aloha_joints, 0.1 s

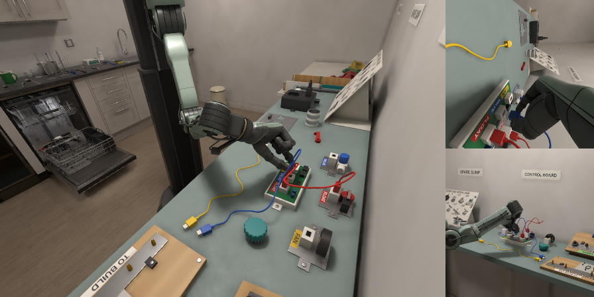R joints 12 27 93 59 -97 -123, 708 63 84, 72 30 -62, -39 92 -1, 6, tips 21 37 148, 21 71 150, 8 54 75, -14 52 68. Torso joints 612. Base. Camera 1008 -336 459, -72 42 -56, 54 84 -6
[0.216, 0.480, 1.622, 1.027, -1.686, -2.149, 0.06, 0.021, 0.037, 0.148, 0.021, 0.071, 0.150, 0.008, 0.054, 0.075, -0.014, 0.052, 0.068, 0.612, 0.000, 0.000, 0.000]

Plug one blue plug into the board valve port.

[0.217, 0.471, 1.614, 1.034, -1.673, -2.165, 0.00, 0.022, 0.046, 0.145, 0.022, 0.061, 0.147, 0.008, 0.054, 0.075, -0.014, 0.052, 0.068, 0.612, 0.000, 0.000, 0.000]
